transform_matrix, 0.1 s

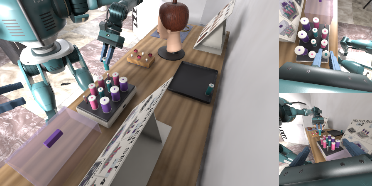R 424 -114 216, -6 99 -9, 98 8 21, 110. L 348 208 174, 21 -54 -82, -93 -36 0, 22. Base. Camera 897 31 550, -57 38 -73, 55 83 0
right matrix: -0.213 0.975 -0.063 0.424 0.071 0.079 0.994 -0.114 0.974 0.207 -0.086 0.216; gripper: 0.110
left matrix: 0.290 -0.934 0.208 0.348 -0.764 -0.357 -0.537 0.208 0.576 -0.004 -0.818 0.174; gripper: 0.022
base: 0.000 0.000 0.000

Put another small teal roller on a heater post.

left matrix: 0.290 -0.934 0.209 0.348 -0.765 -0.357 -0.536 0.208 0.575 -0.004 -0.818 0.168; gripper: 0.014
